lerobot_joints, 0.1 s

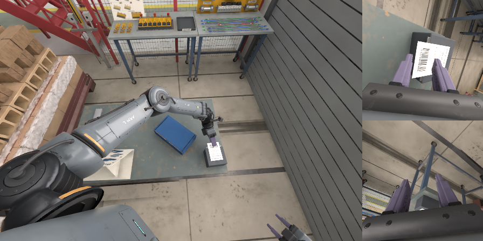R joints 81 81 -123 109 -26 -2 23, 390 -378 149, 29 34 -90, -96 10 -27, 50. L joints 74 13 -131 49 -17 47 -64, 545 62 97, -20 -62 -76, -52 -59 62, 40. Torso joints 629. Base. Head 41 62. Camera 208 42 893, 35 31 -88, 66 -75 0
{"right_j1.pos": 80.8, "right_j2.pos": 80.6, "right_j3.pos": -123.5, "right_j4.pos": 109.1, "right_j5.pos": -25.9, "right_j6.pos": -2.1, "right_j7.pos": 23.0, "right_grip.pos": 53, "left_j1.pos": 74.0, "left_j2.pos": 13.4, "left_j3.pos": -130.7, "left_j4.pos": 49.1, "left_j5.pos": -17.0, "left_j6.pos": 47.0, "left_j7.pos": -64.1, "left_grip.pos": 42, "t1.pos": 628.7, "forward.pos": 0.0, "left.pos": 0.0, "turn_left.pos": 0.0, "pan.pos": 41.3, "tilt.pos": 61.9}

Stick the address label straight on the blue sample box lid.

{"right_j1.pos": 80.8, "right_j2.pos": 80.6, "right_j3.pos": -123.5, "right_j4.pos": 109.1, "right_j5.pos": -25.9, "right_j6.pos": -2.0, "right_j7.pos": 23.0, "right_grip.pos": 53, "left_j1.pos": 72.2, "left_j2.pos": 12.4, "left_j3.pos": -130.5, "left_j4.pos": 48.2, "left_j5.pos": -16.5, "left_j6.pos": 45.8, "left_j7.pos": -64.1, "left_grip.pos": 42, "t1.pos": 628.8, "forward.pos": 0.0, "left.pos": 0.1, "turn_left.pos": 0.0, "pan.pos": 41.2, "tilt.pos": 61.9}
